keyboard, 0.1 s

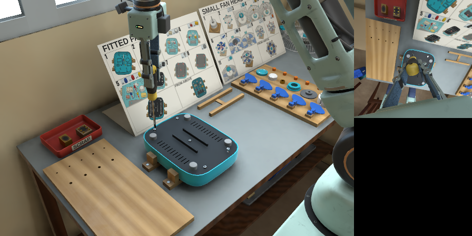R -71 443 788, 0 100 0, 34 0 94, 31. Base. Camera 1469, -1 59 81, 100 1 0

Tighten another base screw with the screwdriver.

> d1 w1 q12 x9
